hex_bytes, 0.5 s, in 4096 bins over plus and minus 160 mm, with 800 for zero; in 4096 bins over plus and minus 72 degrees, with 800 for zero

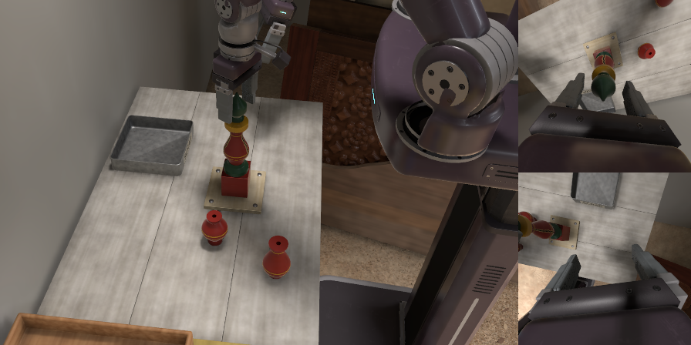R 20 623 1057, -33 94 -9, -28 0 96, 94. L -21 638 847, 0 100 0, -56 0 -83, 70. Base. Camera 889, 2 70 72, 100 -4 0

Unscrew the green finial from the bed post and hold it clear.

80080080080080080000080780A8737FB7F4DB5AE3800800800
